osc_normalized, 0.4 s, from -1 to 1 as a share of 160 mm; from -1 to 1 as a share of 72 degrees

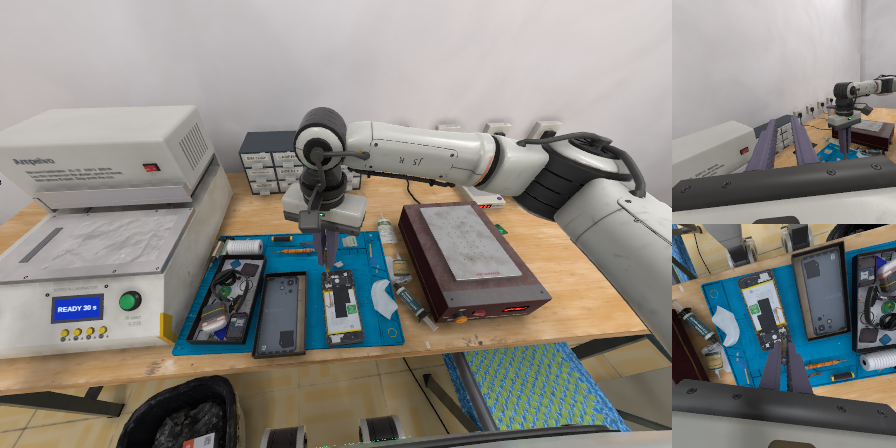R 424 -12 94, 0 0 -100, 38 92 0, 9. L 377 345 355, 73 -68 1, -68 -73 0, 24. Base. Head -5 46. Camera 150 -7 480, 70 -6 -72, -9 -100 0

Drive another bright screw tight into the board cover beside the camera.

[0.000, 0.007, -0.002, -0.005, 0.002, 0.683, 1.00, 0.000, 0.000, 0.000, 0.000, 0.000, 0.000, 0.62, 0.000, 0.000, 0.000, 0.000, 0.000]
